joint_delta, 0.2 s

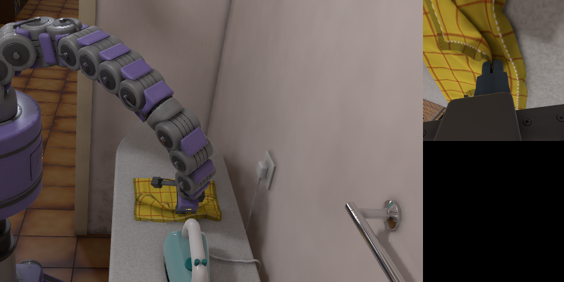R joints -12 26 28 9 8 27 -48, 580 -160 904, -2 45 -89, 4 -89 -45, 2. Torso joints 183. Base. Camera 387 -1196 1742, 20 85 -49, 98 -14 16

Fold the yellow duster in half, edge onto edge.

R502501500500503499497498 B500500500
